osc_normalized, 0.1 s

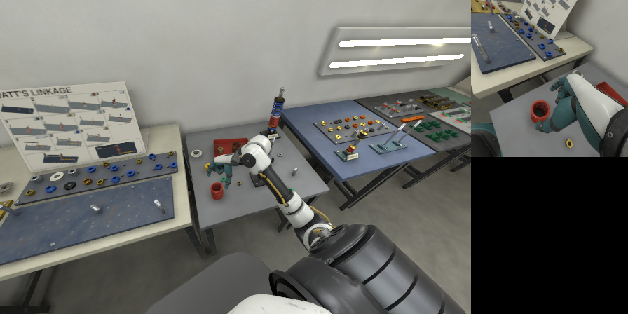R 438 -200 104, -15 39 -91, 93 36 0, 54, tips 15 0 124, 15 93 125, 6 44 74, -10 40 66, -21 40 59. Base. Head -32 43. Camera 105 -48 636, 56 -39 -74, -53 -85 5

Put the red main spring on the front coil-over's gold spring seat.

[-0.008, 0.013, -0.046, 0.000, 0.000, 0.000, 0.06, 0.000, 0.000, 0.000, 0.000, 0.000, 0.000, 0.000, 0.000, 0.000, 0.000, 0.000, 0.000, 0.000, 0.000, 0.000, 0.000, 0.000, 0.000, 0.000, 0.000]
